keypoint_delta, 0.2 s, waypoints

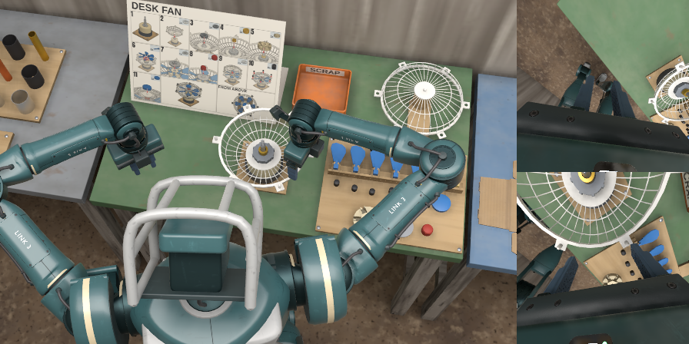R 56 1417 707, 0 100 1, 50 -1 87, 88. L -314 1346 663, -1 100 1, 88 0 47, 29. Base. Camera 1574, -3 90 43, 100 4 0

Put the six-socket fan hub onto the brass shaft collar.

R590530441499500498501500498 L501500499499499501500499500 B500500500
